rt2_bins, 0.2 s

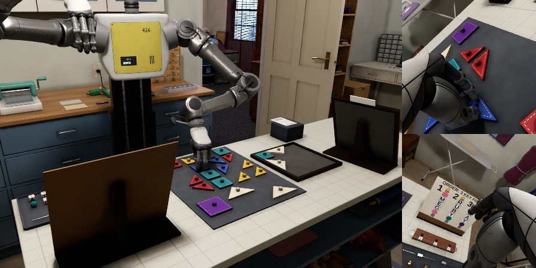R 531 -240 1318, 0 0 -100, 100 0 0, 104, tips 9 -10 133, 25 112 135, 7 113 135, -11 113 131. L 520 126 849, 0 0 -100, -100 0 0, 6, tips 17 -38 134, 26 -62 135, 7 -60 135, -11 -43 68. Base. Camera 1603 -327 1423, -86 37 -35, 39 92 0

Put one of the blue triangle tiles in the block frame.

0 128 128 128 128 128 128 0 128 128 128 128 128 128 128 128 128 128 128 128 128 128 134 128 128 128 255 128 128 128 128 128 128 127 129 128 128 128 127 128 128 128
